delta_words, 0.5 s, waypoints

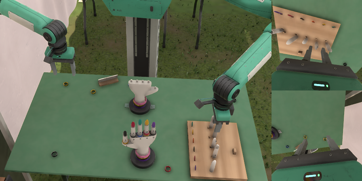R -309 923 1016, 1 100 1, -100 1 8, 70. L 311 1002 789, 1 100 0, 2 0 100, 32. Base. Camera 1094, 0 71 70, 100 1 0

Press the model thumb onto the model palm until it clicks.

R right 0 L down 40 B500500500
